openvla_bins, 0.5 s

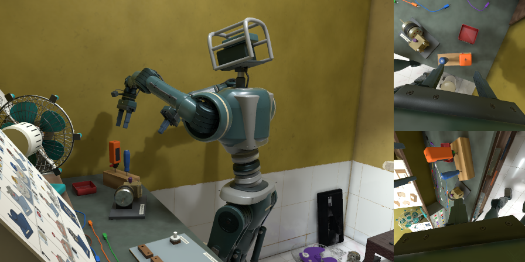R -178 0 1690, -48 78 -40, 43 60 67, 0. L -361 -30 1640, -24 97 -2, -60 -13 79, 70. Base. Camera 1440, 3 -98 -19

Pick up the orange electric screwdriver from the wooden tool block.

128 128 128 128 128 128 1 114 168 148 127 82 131 162 128 128 128
